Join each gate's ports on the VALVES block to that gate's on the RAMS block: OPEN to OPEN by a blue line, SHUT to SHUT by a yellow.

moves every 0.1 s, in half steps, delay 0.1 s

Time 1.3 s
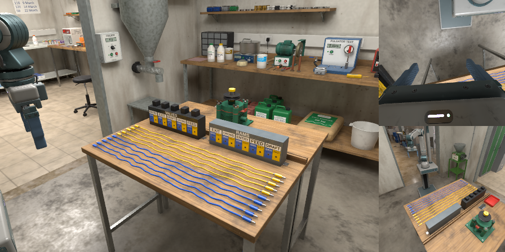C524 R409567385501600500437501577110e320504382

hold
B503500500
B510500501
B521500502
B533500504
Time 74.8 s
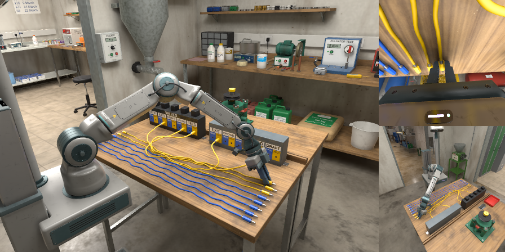C524 R574663468541586472557500582012e474570494

R468404516500480500500
R462404517500472500500
R458414517500466500500
R456434516501462503500
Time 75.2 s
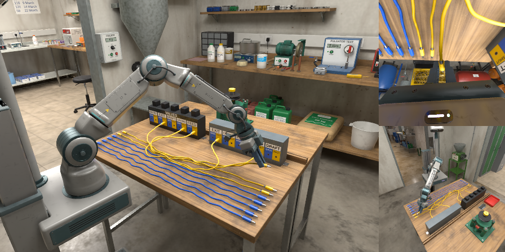C524 R567644471546586479542500591012e465552491

R457452514501462503500
R460464513500462500500
R459470515500462500500
R459470515502462501500
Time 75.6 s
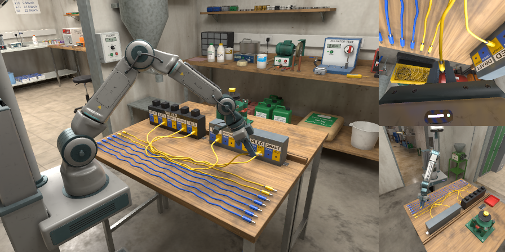C524 R559634474550586491516500599012e456537481

R460472513502460501500
R460474516500460500500
R461480523500462500500
R463488532502462501500
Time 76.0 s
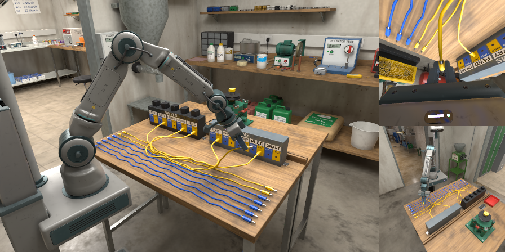C524 R550628477550586505488501599012e449528468

R464496537502462501500
R465504544500460500500
R466516554500460500500
R469528565500462500500
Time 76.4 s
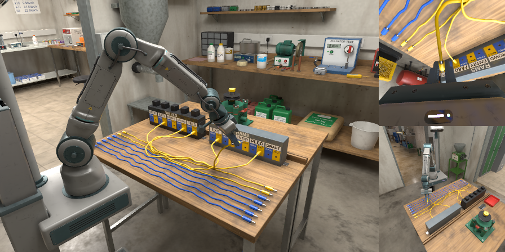C524 R543628485547586519461501592012e446524459

R470542575499462502500
R471552585500462500500
R475560590502462501500
R478562589502464501500
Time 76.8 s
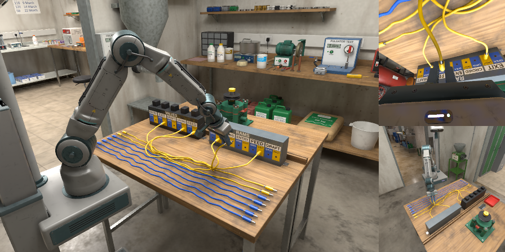C524 R537637501540587530438501579012e451527457

R482562589500468500500
R495560583500476500500
R513556573500484500500
R525548556500492500500
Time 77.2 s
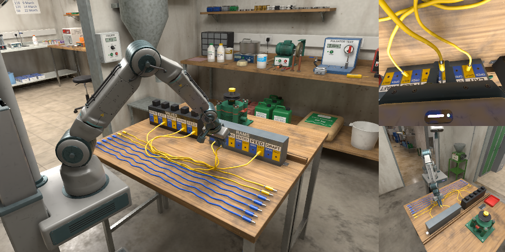C524 R535650519532587538423500564012e462536460

R526536543
R516520524500500500500
hold
hold
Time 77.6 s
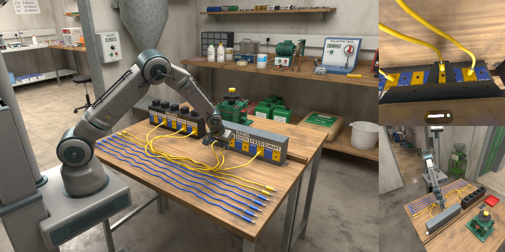C524 R539656527531587538422500562012e468544467

hold
hold
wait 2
R508498510
R517496519502502501500
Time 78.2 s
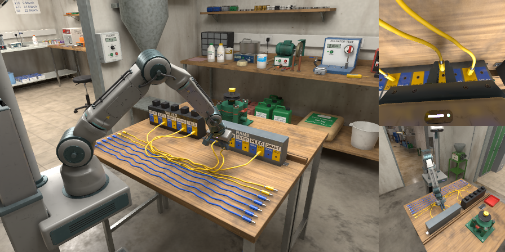C524 R539656526531587538422500562012e469544467

R519498523
R515500518500502500500
R511500516
R511500513
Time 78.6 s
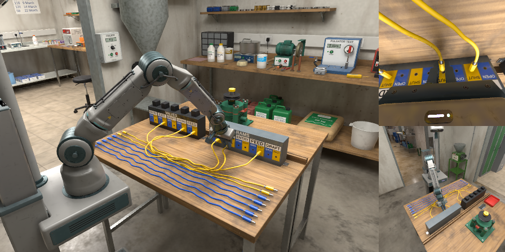C524 R542656531531587538422500563012e470546470

R512500514
R515500518501500498500
R521502524502502497500
R523500528
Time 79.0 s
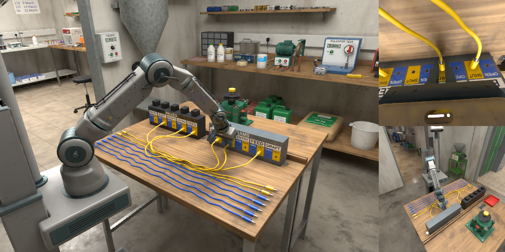C524 R544656533531587538422500563012e470548473

R521500524501500498500
R518498517501500498500
R511498509
R503498502
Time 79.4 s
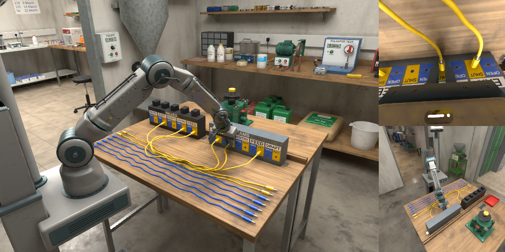C524 R545656534529588537422499562012e471550475

R502498501
hold
R503496502
hold
R502496501
R500498500
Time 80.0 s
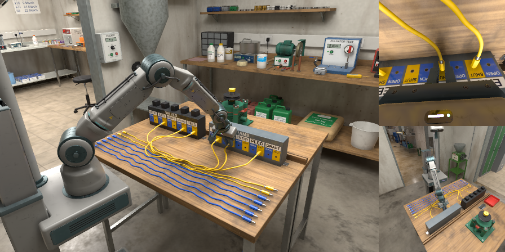C524 R545656534531587538422500563012e470549474

R499498497
hold
hold
R499498497500502500510
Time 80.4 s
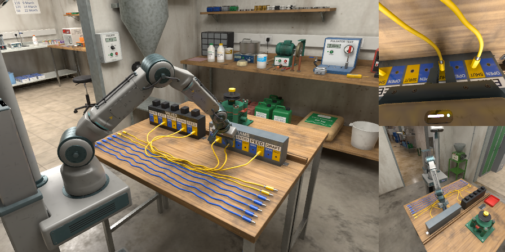C524 R545656534531587538422500563012e470549473

hold
R498498499
hold
R492488493
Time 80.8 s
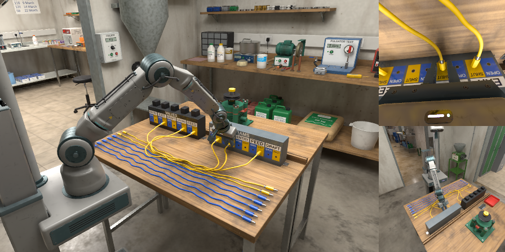C524 R545656534531587538423500564022e470548473

R483468478501498498500
R481450461501504498500
R489446445500516500500
R503458439500526500500
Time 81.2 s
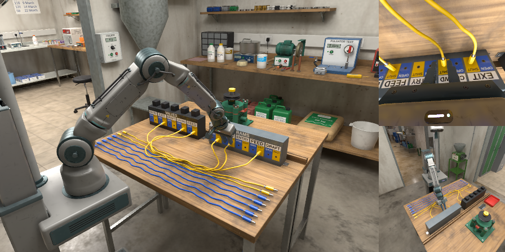C524 R542649528533586538424500565022e467543470

R516474442500534500500
R525486443499538502500
R527490446499538502500
R527488446500538500500
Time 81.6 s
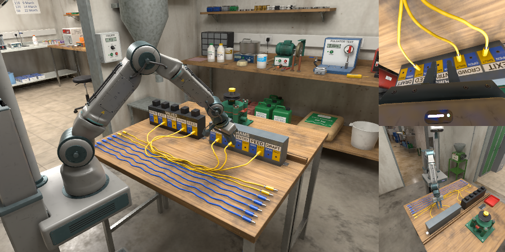C524 R546643516541587529442500581022e460537470

R525490445500540500500
R525490445500540500500
R527490446500540500500
R528492445498538499500
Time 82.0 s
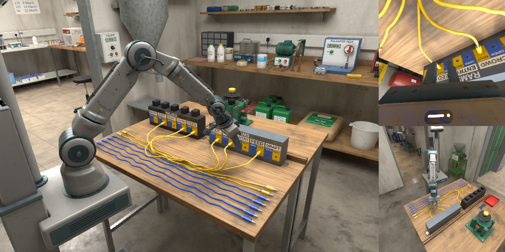C524 R551641505547587517467499594022e457536475

R528496445498538499500
R527500442500538500500
R528504440500540500500e502524540
R529508438500540500500
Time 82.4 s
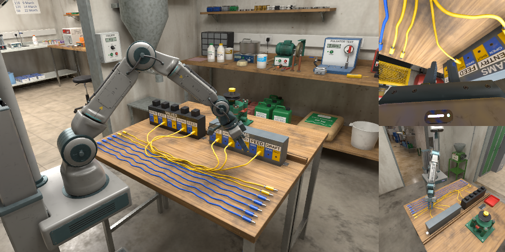C524 R557640493550587504493499600022e456538482

R529512443498538499500
R529514438498538499500
R529520438499538502500
R530524437500540500500
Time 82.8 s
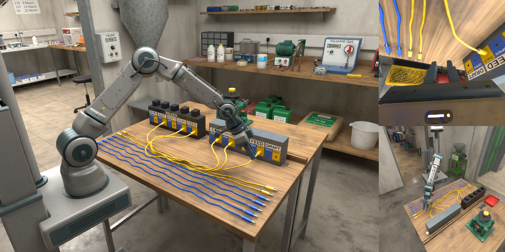C524 R563643481549586490521500598022e458544489

R531530435500540500500
R531534435500538500500
R532536433498538499500
R529534438498536499500
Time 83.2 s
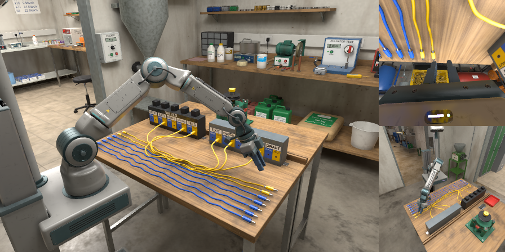C524 R569649468544587477547500588022e465555493

R522530450500528500500
R515520467500518500500
R507510483
hold
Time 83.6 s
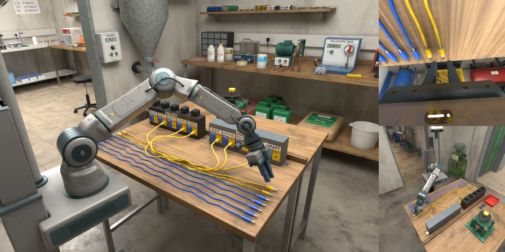C524 R574655459539587469562500578022e472565493

hold
hold
R499514502500492500500
R498532503500484500500
R499546502500484500500
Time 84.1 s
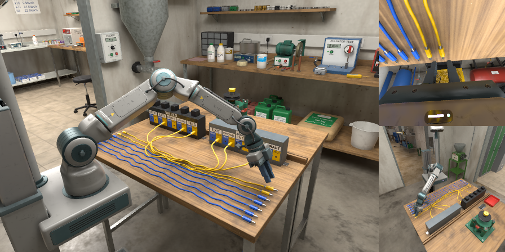C524 R573656459540587470561500580022e473566493

R502546501500490500500
R500538500
R501522503
R500510500
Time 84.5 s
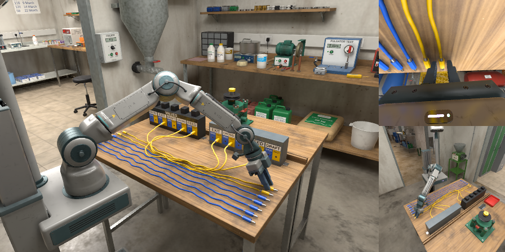C524 R574665459542587473554500584022e475568491

hold
hold
R500502500500500500478
hold
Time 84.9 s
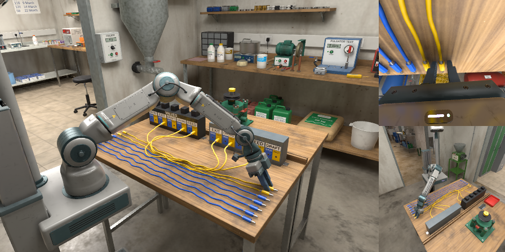C524 R573666459542587473554500584020e475569491

hold
hold
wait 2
R496476502500496500500
R491444507500492500500
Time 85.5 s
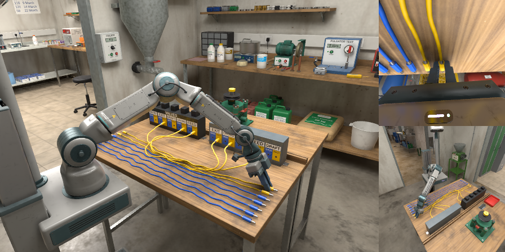C524 R573665459542587473554500584012e475569491

R487412511500488500500
R484400516500484500500
R482398522502478501500
R480404526502470501500
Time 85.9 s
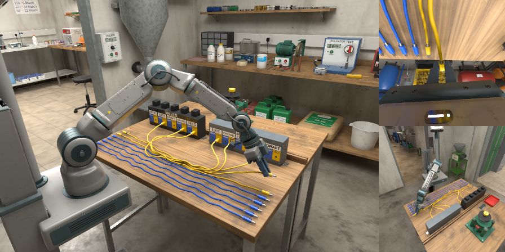C524 R571648462545586477546500589012e469557489

R479420527500466500500
R481438528500464500500
R483454532500462500500
R484462530500462500500
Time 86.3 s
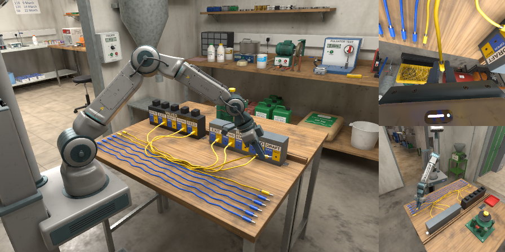C524 R567632468549587489523500597012e461542482

R484466530500462500500
R484468530502462501500
R483470532502462501500
R481474533502462501500
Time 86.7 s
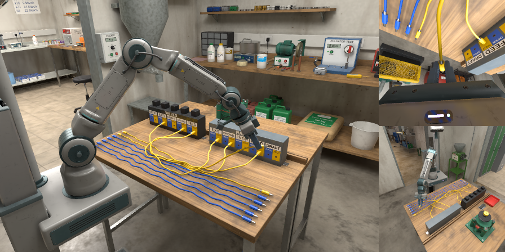C524 R563625474550587502496500600012e456534473

R481484535500462500500
R480492537500462500500
R480504542500462500500
R476514544500462500500
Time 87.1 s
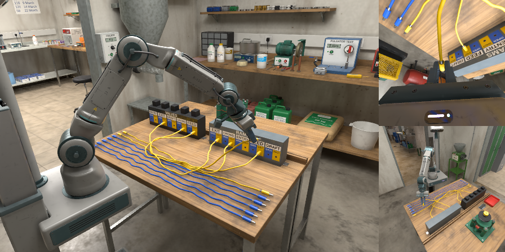C524 R560623481548587515469500595012e454530465

R475532550500462500500
R474546552502462501500
R471562557502462501500
R470572559500462500500
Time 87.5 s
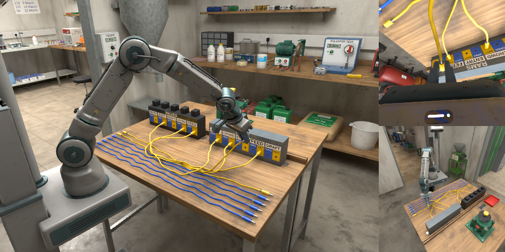C524 R554630491542587528445500583012e456531460

R471578564500462500500
R476578565500466500500e546540497
R492574560502474501500e548546510
R509566559500482500500
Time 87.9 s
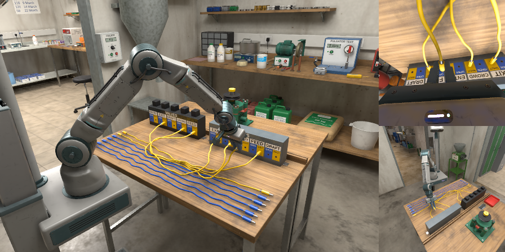C524 R549646504533587537425500567012e464538458

R521552552
R523538539500498500500
R517520522
hold
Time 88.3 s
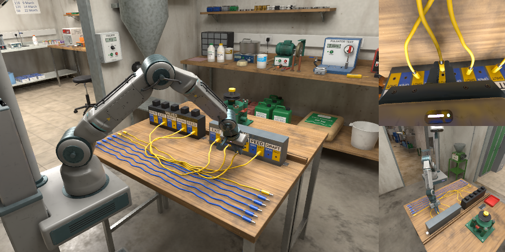C524 R553656514531587539422500562012e472547463

hold
hold
hold
R508498510
R515496518500502500500
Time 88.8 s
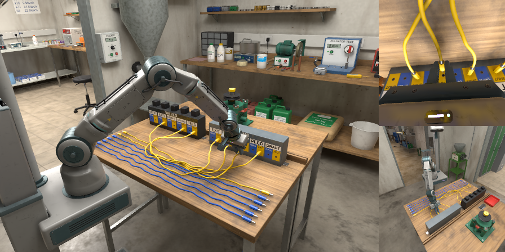C524 R554656514531587539422500562012e473549464

R516498521
R513498517
R511498513
R512500512
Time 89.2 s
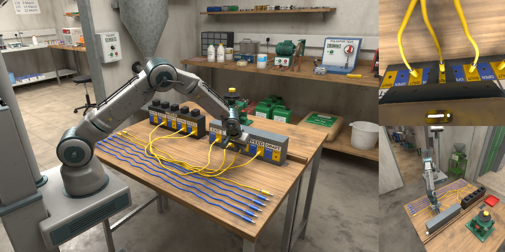C524 R556656518531587539422500563012e474551467

R514502515
R516500521501500498500
R521500524502500497500
R523500528
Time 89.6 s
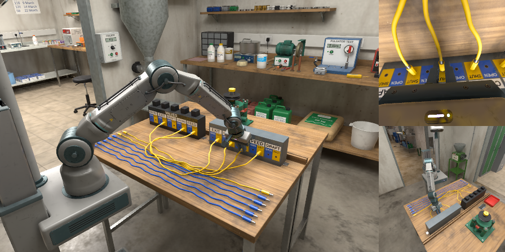C524 R559656521531587539422500563012e475553470

R523500525501502498500
R516498516
R508498507502502497500
R500498500
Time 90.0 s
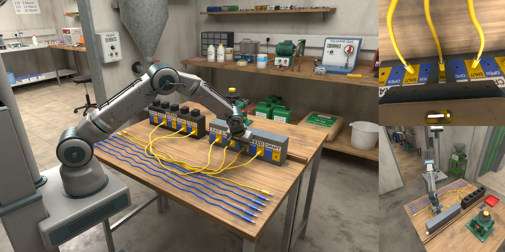C524 R560656522530588538422499562012e476555472

hold
R500498500
R500498500
hold
